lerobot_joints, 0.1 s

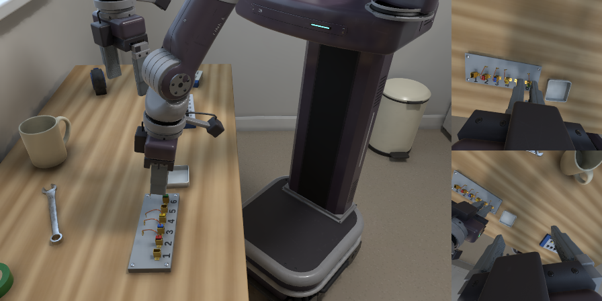R joints -9 42 6 89 0 42 9, 513 -119 936, 0 0 -100, 0 -100 0, 94. L joints -17 63 19 60 9 30 -36, 565 18 786, 12 -12 -99, -71 -71 0, 15. Torso joints 717. Camera 852 468 1245, -58 -56 -59, -69 72 0
{"right_j1.pos": -8.9, "right_j2.pos": 42.2, "right_j3.pos": 6.1, "right_j4.pos": 89.3, "right_j5.pos": 0.0, "right_j6.pos": 42.3, "right_j7.pos": 8.9, "right_grip.pos": 100, "left_j1.pos": -16.8, "left_j2.pos": 63.3, "left_j3.pos": 18.8, "left_j4.pos": 60.0, "left_j5.pos": 9.5, "left_j6.pos": 29.6, "left_j7.pos": -36.3, "left_grip.pos": 16, "t1.pos": 717.5}

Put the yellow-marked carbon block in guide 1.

{"right_j1.pos": -8.9, "right_j2.pos": 42.3, "right_j3.pos": 6.1, "right_j4.pos": 89.2, "right_j5.pos": -0.1, "right_j6.pos": 42.3, "right_j7.pos": 8.9, "right_grip.pos": 100, "left_j1.pos": -14.3, "left_j2.pos": 65.7, "left_j3.pos": 16.8, "left_j4.pos": 56.7, "left_j5.pos": 9.4, "left_j6.pos": 32.7, "left_j7.pos": -38.3, "left_grip.pos": 16, "t1.pos": 717.4}
